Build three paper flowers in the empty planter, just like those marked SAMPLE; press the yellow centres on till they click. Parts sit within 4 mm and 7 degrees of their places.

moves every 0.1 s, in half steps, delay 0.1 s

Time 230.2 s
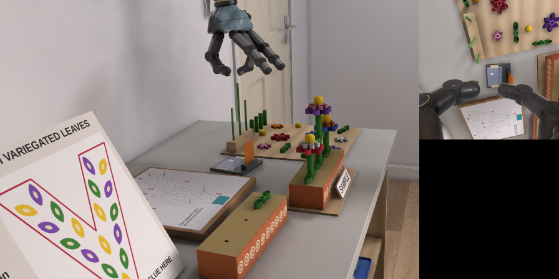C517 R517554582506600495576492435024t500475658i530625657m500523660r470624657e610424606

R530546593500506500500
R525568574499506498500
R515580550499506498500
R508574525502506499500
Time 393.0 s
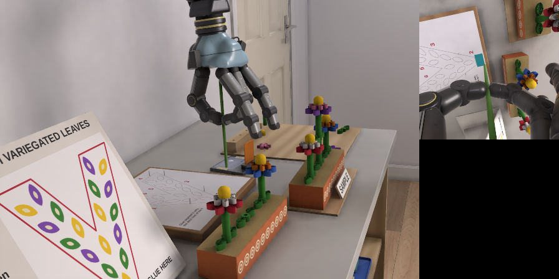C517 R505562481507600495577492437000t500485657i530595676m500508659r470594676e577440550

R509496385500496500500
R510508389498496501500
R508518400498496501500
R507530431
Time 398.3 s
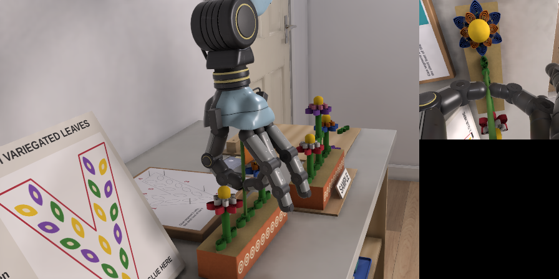C517 R511582448506600494580492440001t500484658i530595676m500509660r470594676e570454530

Rt500499500m500501500
R501496502t500499500m500501500
R501480502500502500500t500496500i500502499m500504500r500502499
R501458502t500491500i500513494m500510499r500514493
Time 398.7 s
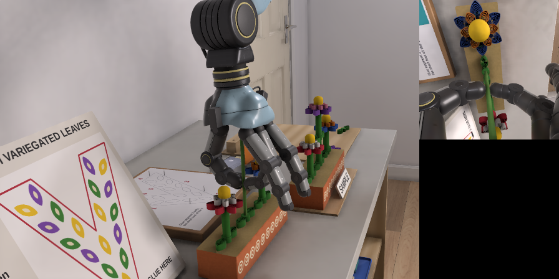C517 R512580449506600494580492440005t500482658i530595676m500511660r470594676e571453530

R501426504500504500500t500489500i500517491m500513499r500520489
R500402511500504500500t500492500i500520488m500511500r500520488
R499390526500504500500t500496500i500516489m500506501r500515489
R500396545500506500500t500500501i500513490r500511491
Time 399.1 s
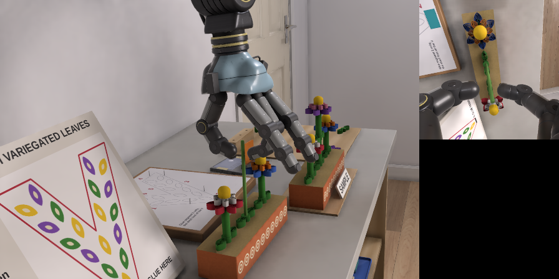C517 R512562451505600494578492438027t500473658i530616664m500524660r470616664e576443534

R499418574t500501500r500508493
R499444597502504499500i500504496
R499474612501506497500i500502498r500503498
R499500618501506497500
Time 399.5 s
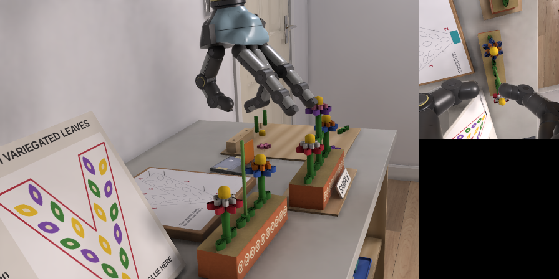C517 R512550469504600494576493435027t500474657i530624658m500524660r470624657e583431546

R500518620501506497500
R499526618
R500530616500504500500
R500530616500506500500
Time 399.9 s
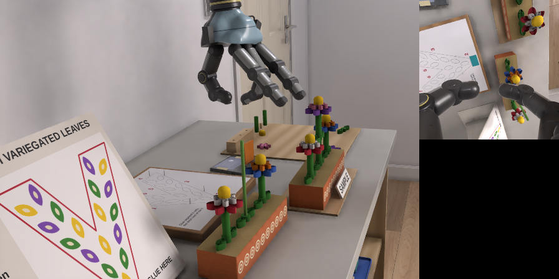C517 R512554493505600494574492433027t500474657i530624657m500524660r470625657e586428561

R501530618500506500500e514500568
R501530618502504499500e513502566
R503532617502504499500e516502563
R504530614502506499500e519500559
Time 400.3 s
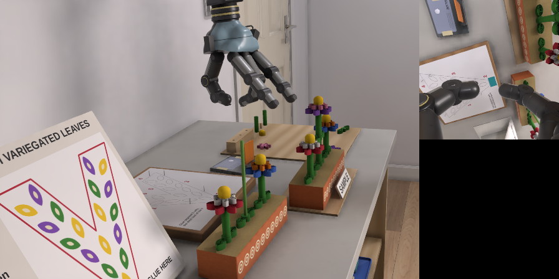C517 R512561517505600494571493430027t500474657i530624657m500524660r470625657e589428574

R508530615500506500500
R511530616500506500500
R514530617
R515528615503504501500
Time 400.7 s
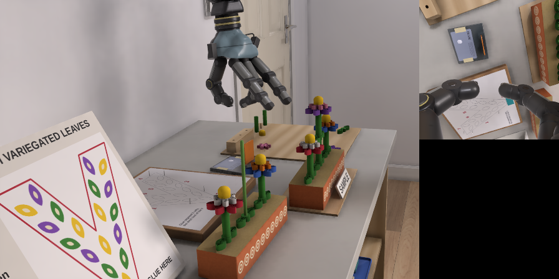C517 R514567541505600494568492427027t500474657i530624657m500524660r470625657e594429587

R517530616503506501500
R521530614
R523530613500506500500
R525530613500506500500
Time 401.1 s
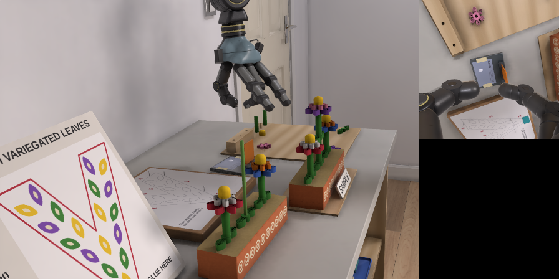C517 R518573565504600494566493425027t500474657i530624657m500524660r470625657e599430598

R527530612502506499500
R527530614502504499500
R525530613500504500500
R525530613500506500500
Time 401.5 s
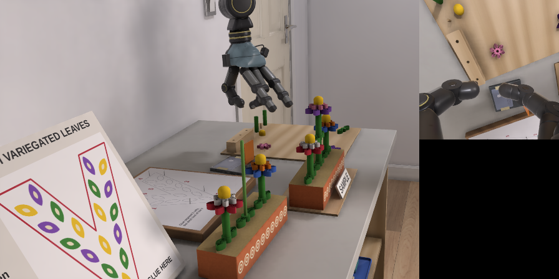C517 R524580588504600494563493423027t500474657i530624657m500524660r470625657e605433610

R525530613503506501500
R527532612503506501500
R525532608
R522534601500504500500
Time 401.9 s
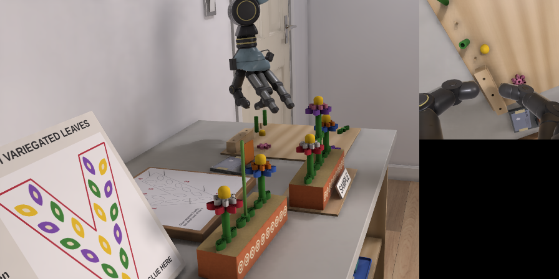C517 R529586611503600495560494420027t500474657i530624657m500524660r470625657e610438620

R516534573502506499500
R511532545502506499500
R505520517
R502508506
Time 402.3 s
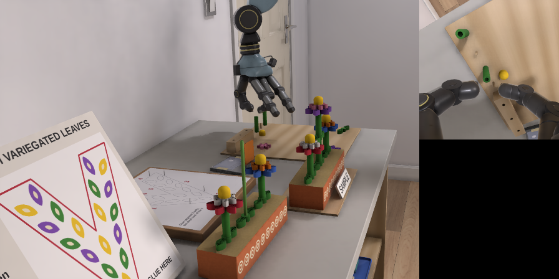C517 R532592622504600495558494419027t500474657i530624657m500524660r470625657e611443626

hold
hold
hold
hold
R500514500t500503500m500496500
